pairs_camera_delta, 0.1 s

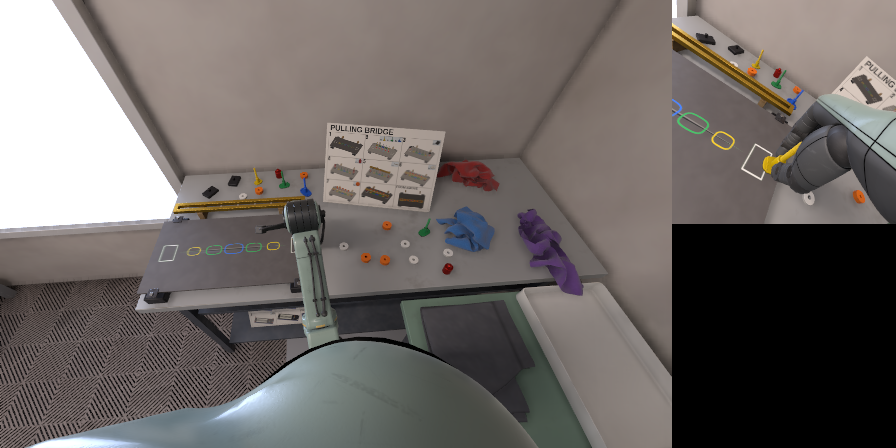R -115 30 844, -7 62 78, -7 -79 61, 0, tips 19 43 148, 23 69 150, 8 54 76, -13 51 67. Base. Head 18 52. Camera 829, 0 -62 -79

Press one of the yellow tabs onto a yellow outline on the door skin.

position x=-56 y=-12 z=+10 rotation rx=+0.5 ry=+1.5 rz=+2.7 grip=+1 thumb thumb_x=+4 thumb_y=+18 thumb_z=-6 index index_x=+2 index_y=-17 index_z=-7 middle middle_x=+0 middle_y=-1 middle_z=+0 ring ring_x=+0 ring_y=+0 ring_z=+0 | base forward=+0 left=+0 turn_left=+0.0
